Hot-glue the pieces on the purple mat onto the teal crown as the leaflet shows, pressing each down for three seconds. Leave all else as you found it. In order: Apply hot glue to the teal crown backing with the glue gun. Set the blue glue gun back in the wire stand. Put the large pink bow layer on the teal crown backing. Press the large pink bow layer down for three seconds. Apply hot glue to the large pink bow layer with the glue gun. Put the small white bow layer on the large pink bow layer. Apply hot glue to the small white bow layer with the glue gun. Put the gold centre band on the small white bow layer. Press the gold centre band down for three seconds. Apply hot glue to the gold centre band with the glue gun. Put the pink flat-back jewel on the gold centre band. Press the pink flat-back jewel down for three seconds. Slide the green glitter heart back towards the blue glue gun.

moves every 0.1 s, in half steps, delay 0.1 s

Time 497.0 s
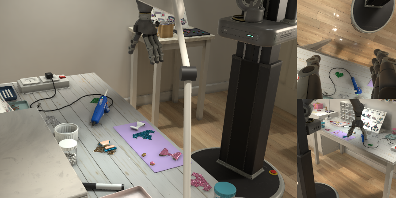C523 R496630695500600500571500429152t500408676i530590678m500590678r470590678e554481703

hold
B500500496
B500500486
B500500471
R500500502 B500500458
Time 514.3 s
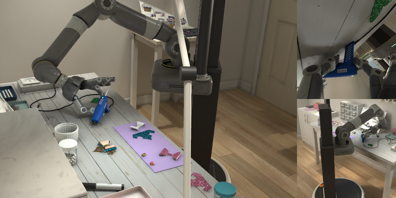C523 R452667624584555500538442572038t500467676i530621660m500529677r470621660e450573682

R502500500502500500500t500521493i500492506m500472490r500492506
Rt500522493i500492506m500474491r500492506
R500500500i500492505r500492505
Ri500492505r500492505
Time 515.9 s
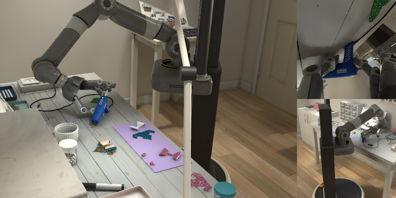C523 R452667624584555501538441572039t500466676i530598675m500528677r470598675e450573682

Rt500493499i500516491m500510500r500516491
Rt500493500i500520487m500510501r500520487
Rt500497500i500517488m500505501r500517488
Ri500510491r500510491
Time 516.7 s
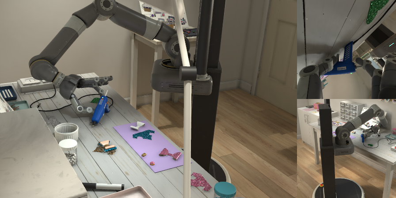C523 R447665625583555501538442572055t500460676i530621660m500538678r470621660e450573682

R474464494491456514500
R487462487486438522500
R496460482483428524500
R502458481480424521500e540456460
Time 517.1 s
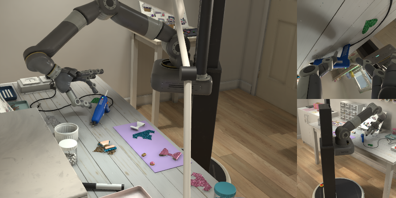C523 R442657624570567524515453587055t500460676i530624657m500538678r470624657e453571674

R506464480477424517500e540452477
R510470479475424516500e542448488
R518478480474424512500e541448501
R524486478471426509500
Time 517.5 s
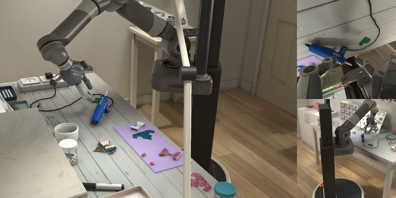C523 R442651620540581543467469589055t500460676i530624657m500538678r470625657e462560669

R525492476470428505500
R529496475471426500500
R529498475470428496500e520468533
R529498475472430492500e511476539
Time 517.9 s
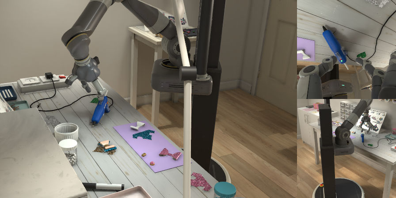C523 R448650614514591539422486561055t500460676i530624657m500538678r470625657e469550672

R524498480475440489500
R519498483481454490500
R510500492490472494500
R503500497495490497500
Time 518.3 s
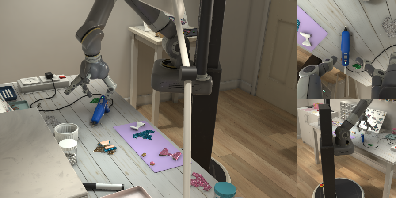C523 R453649610506596528403499524055t500460676i530624657m500538678r470625657e471546679

hold
hold
hold
hold
hold
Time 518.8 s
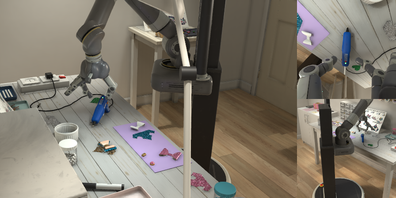C523 R453649609506596527403500522055t500460676i530624657m500538678r470625657e471546680

R504520507
R505540513t500504500m500496500
R505548515t500505500i500499501m500493499r500499501
R505546513500502500500t500503500i500500499m500497500r500500499
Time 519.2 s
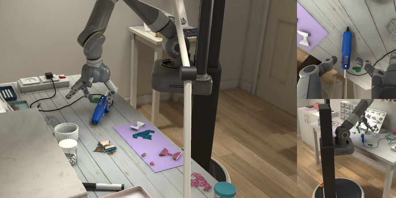C523 R453655611506596527403500523053t500461676i530625657m500537678r470625657e470547680

R503540514t500506499i500498501m500491498r500498501e484516502
R502534510t500501500i500501499m500501501r500501499e484514504
R501520506e492508502
Re498502500
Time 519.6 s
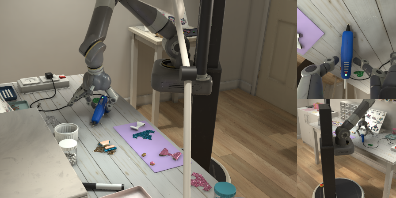C523 R454664614507596527403500523043t500465675i530624657m500531677r470624657e467550680

hold
Rt500503500m500496500
Rt500504500m500495500
Rm500495500
